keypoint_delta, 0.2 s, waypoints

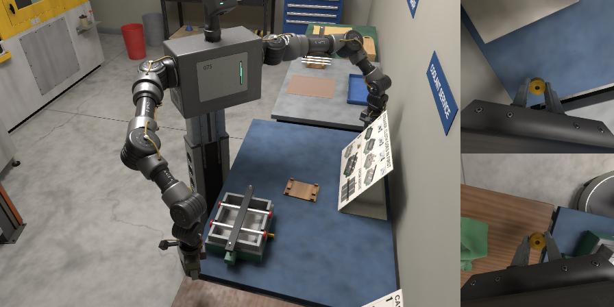R -146 1020 670, 0 100 -1, -15 0 99, 29. L 677 1051 1469, 1 100 0, -64 0 77, 29. Base. Camera 1954, -2 62 79, 100 3 0

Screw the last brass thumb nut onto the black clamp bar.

R500500500496500528505500471 L500498499518500478481501522 B500500500
